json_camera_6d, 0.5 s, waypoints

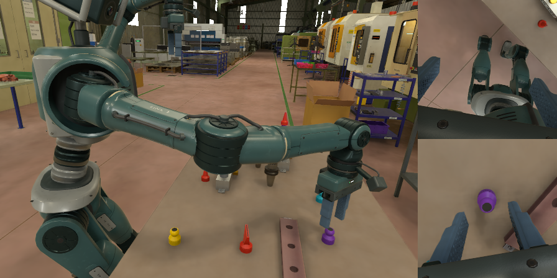R 293 187 652, -3 95 32, -83 16 -54, 50. L -123 -311 985, -2 94 34, 31 33 -89, 110. Base. Camera 457, 2 -94 -34
{"right": {"position": [0.293, 0.187, 0.652], "rotation": [0.562, 0.283, -0.777, -0.827, 0.161, -0.539], "gripper": 0.050}, "left": {"position": [-0.123, -0.311, 0.985], "rotation": [0.950, -0.086, 0.300, 0.311, 0.325, -0.893], "gripper": 0.110}, "base": [0.000, 0.000, 0.000]}

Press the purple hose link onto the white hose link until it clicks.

{"right": {"position": [0.293, 0.208, 0.661], "rotation": [0.561, 0.279, -0.779, -0.827, 0.163, -0.538], "gripper": 0.050}, "left": {"position": [-0.122, -0.311, 0.985], "rotation": [0.950, -0.086, 0.300, 0.311, 0.325, -0.893], "gripper": 0.110}, "base": [0.000, 0.000, 0.000]}
